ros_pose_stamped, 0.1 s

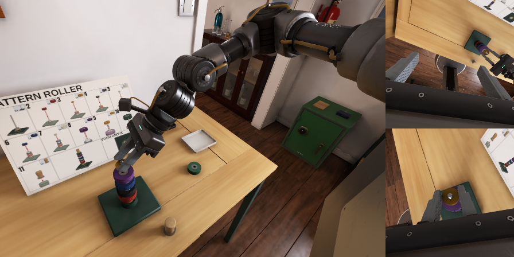R 519 -66 203, 24 64 -73, 94 -35 0, 30. L 571 158 513, 0 0 -100, 0 -100 0, 110. Camera 205 89 582, 45 -64 -62, -76 -64 11
right_pose: {position: {x: 0.5195, y: -0.0660, z: 0.2030}, orientation: {x: -0.764, y: -0.531, z: -0.300, w: 0.210}}
right_gripper: {position: 0.0304}
left_pose: {position: {x: 0.5708, y: 0.1580, z: 0.5130}, orientation: {x: -1.000, y: 0.000, z: 0.001, w: 0.000}}
left_gripper: {position: 0.1100}

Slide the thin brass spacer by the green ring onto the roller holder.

right_pose: {position: {x: 0.5196, y: -0.0663, z: 0.2006}, orientation: {x: -0.758, y: -0.532, z: -0.310, w: 0.216}}
right_gripper: {position: 0.0003}
left_pose: {position: {x: 0.5708, y: 0.1580, z: 0.5131}, orientation: {x: -1.000, y: -0.001, z: 0.001, w: 0.000}}
